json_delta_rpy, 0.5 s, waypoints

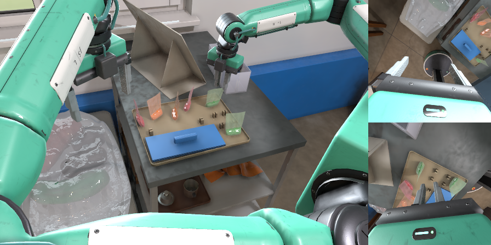R 569 -224 937, 0 0 -100, -99 -15 0, 22. L 539 267 1159, 0 0 -100, 0 -100 0, 110. Base. Camera 127 510 1530, 46 -57 -68, -75 -66 5

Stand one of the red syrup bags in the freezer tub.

{"right": {"position": {"x": 83.4, "y": 73.3, "z": -5.4}, "rotation": {"roll": 0.0, "pitch": -0.2, "yaw": 16.5}}, "left": {"position": {"x": -0.1, "y": 0.8, "z": -0.2}, "rotation": {"roll": 0.0, "pitch": -0.1, "yaw": 0.0}}, "base": {"forward": 0.0, "left": 0.1, "turn_left": 0.0}}
